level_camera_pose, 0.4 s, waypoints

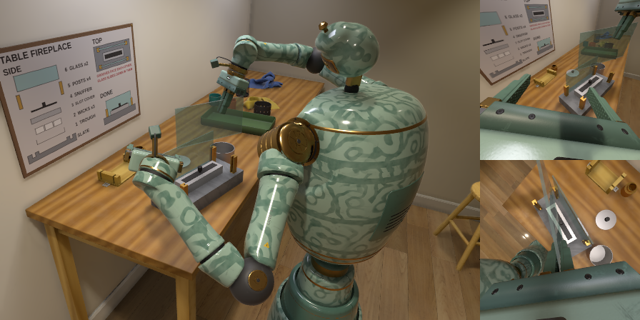R -34 444 1107, -33 92 -22, -56 0 83, 4. L -201 460 806, -23 26 94, 95 29 15, 110. Base. Camera 761, 3 50 87, 100 -6 0
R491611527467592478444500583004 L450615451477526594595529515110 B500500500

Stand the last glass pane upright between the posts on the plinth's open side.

R490624517473591469424500565000
